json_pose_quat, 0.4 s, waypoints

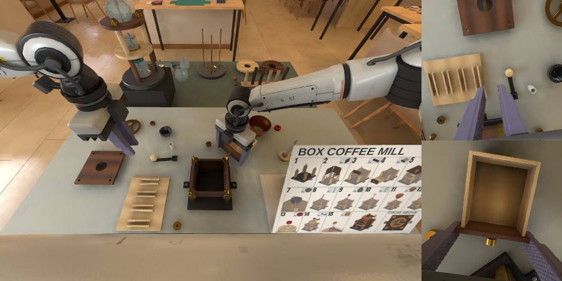R 449 -78 25, 0 0 -100, -71 -70 0, 105. L 380 231 178, 0 0 -100, 100 -1 0, 22. Base. Head 0 54. Camera 143 0 539, 58 0 -81, 0 -100 0
{"right": {"position": [0.449, -0.078, 0.025], "rotation": [0.001, 0.922, -0.388, 0.001], "gripper": 0.105}, "left": {"position": [0.380, 0.231, 0.178], "rotation": [0.000, -0.711, -0.703, -0.001], "gripper": 0.022}, "base": [0.000, 0.000, 0.000], "head": [-0.002, 0.949]}

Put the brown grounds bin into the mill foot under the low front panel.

{"right": {"position": [0.447, -0.079, 0.049], "rotation": [0.000, 0.922, -0.387, 0.001], "gripper": 0.095}}
